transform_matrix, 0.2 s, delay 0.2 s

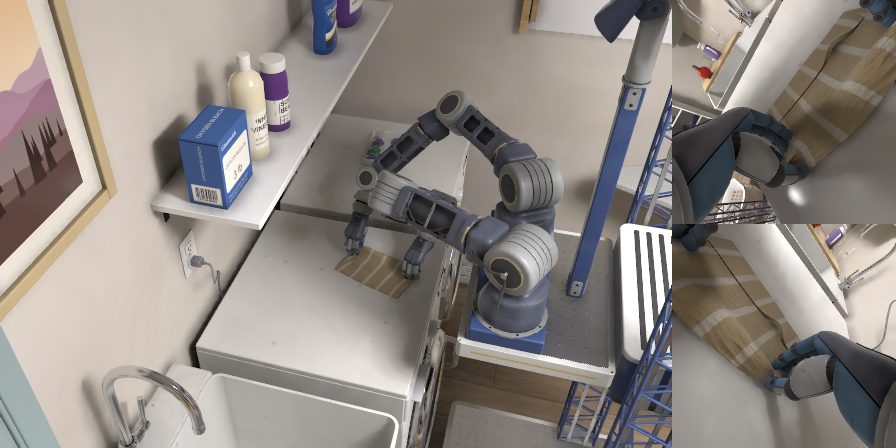R 651 -249 13, 0 0 -100, 21 98 0, 14, tips 13 28 105, 18 51 106, 4 59 105, -11 40 102. L 474 -197 13, 1 0 -100, -35 -94 0, 30, tips 12 -14 104, 17 -61 105, 4 -53 105, -11 -45 102. Camera 259 1223 1377, 23 -73 -64, -96 -29 -1
right matrix: -0.978 0.208 0.001 0.651 0.208 0.978 -0.001 -0.249 -0.002 0.000 -1.000 0.013; gripper: 0.014; thumb: 0.013 0.028 0.105; index: 0.018 0.051 0.106; middle: 0.004 0.059 0.105; ring: -0.011 0.040 0.102
left matrix: 0.938 -0.345 0.006 0.474 -0.345 -0.939 -0.004 -0.197 0.007 0.002 -1.000 0.013; gripper: 0.030; thumb: 0.012 -0.014 0.104; index: 0.017 -0.061 0.105; middle: 0.004 -0.053 0.105; ring: -0.011 -0.045 0.102

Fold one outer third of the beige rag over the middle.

right matrix: -0.978 0.207 0.001 0.650 0.207 0.978 -0.004 -0.249 -0.002 -0.004 -1.000 0.010; gripper: 0.000; thumb: 0.013 0.038 0.104; index: 0.018 0.041 0.105; ring: -0.011 0.038 0.102
left matrix: 0.939 -0.345 0.003 0.473 -0.345 -0.939 -0.006 -0.197 0.005 0.005 -1.000 0.010; gripper: 0.000; thumb: 0.018 -0.057 0.087; index: 0.017 -0.037 0.098; middle: 0.004 -0.040 0.100; ring: -0.011 -0.051 0.102
